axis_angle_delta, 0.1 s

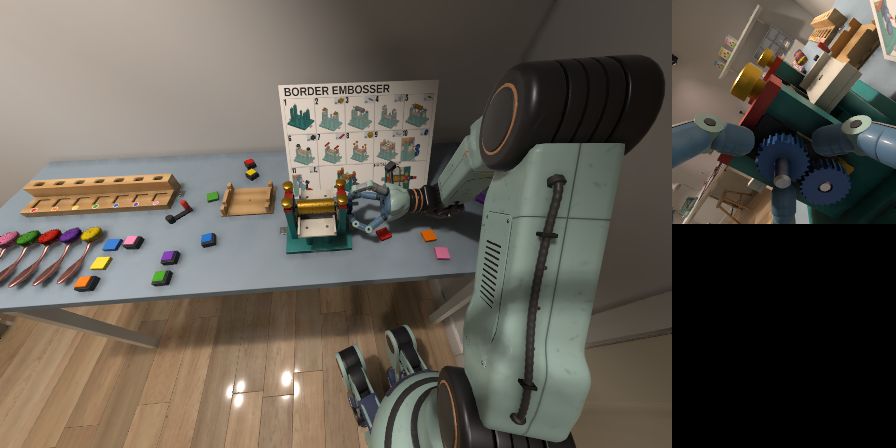R 417 33 95, 26 97 1, 7 -1 -100, 44, tips 0 -31 132, 26 14 132, -26 15 132. Base. Camera 77 185 507, 57 -20 -80, -34 -94 0

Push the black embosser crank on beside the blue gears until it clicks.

position: -0.1 -0.3 0.0; gripper: 4.4; thumb: 0.0 0.0 0.0; index: 0.0 0.0 0.0; middle: 0.0 0.0 0.0
